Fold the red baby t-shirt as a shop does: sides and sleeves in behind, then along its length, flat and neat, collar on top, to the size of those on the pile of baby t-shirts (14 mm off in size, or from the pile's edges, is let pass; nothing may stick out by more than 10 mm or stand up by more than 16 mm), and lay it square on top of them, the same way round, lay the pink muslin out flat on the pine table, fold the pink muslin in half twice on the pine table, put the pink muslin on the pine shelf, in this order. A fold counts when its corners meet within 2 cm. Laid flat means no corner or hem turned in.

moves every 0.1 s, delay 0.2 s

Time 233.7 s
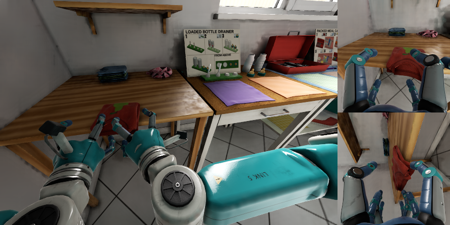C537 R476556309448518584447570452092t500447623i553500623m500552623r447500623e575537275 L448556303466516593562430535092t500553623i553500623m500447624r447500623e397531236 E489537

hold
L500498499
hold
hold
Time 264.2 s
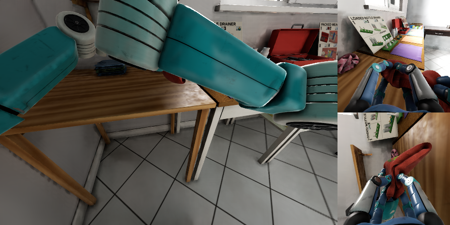C537 R494514339503529596429568482008t500489624i511500625m500510624r489500625e560522293 L490514360579520558553431451007t500510624i512500624m500489625r489500624e427523263 E489537

hold
hold
L501498499 B503500502
B513500511
L500499501499500500500 B527501524
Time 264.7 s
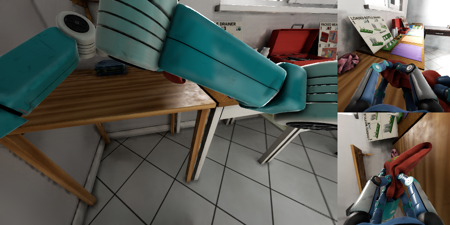C537 R494514339503529596429568482008t500489624i511500625m500510624r489500625e560522293 L490514360579520558554431451007t500510624i512500624m500489625r489500624e429524262 E489537

R498500502 B541501536
L498500502 B549502542
B553503545
R499499499 B548504536
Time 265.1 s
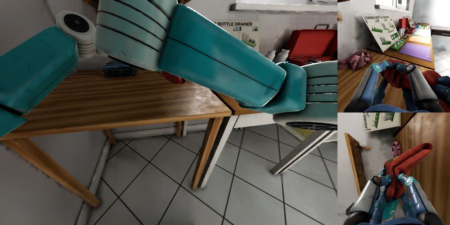C537 R493514339503529596429568482008t500489624i511500625m500510624r489500625e562522290 L490514360579521558554431451007t500510624i512500624m500489625r489500624e430523261 E489537

B538505521
L502497498 B524506504
R501496496 B511507487
B512507485
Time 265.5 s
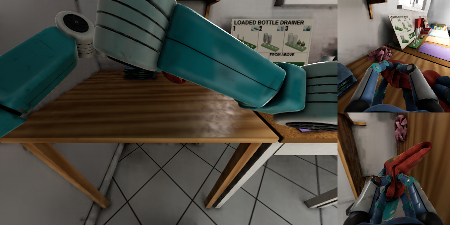C537 R493514339503529596429568482008t500489624i511500625m500510624r489500625e561522291 L490514360579521558554431452007t500510624i512500624m500489625r489500624e430523261 E489537

R501498498 L501498499 B523506493
B535506490
B546504485
B554504482
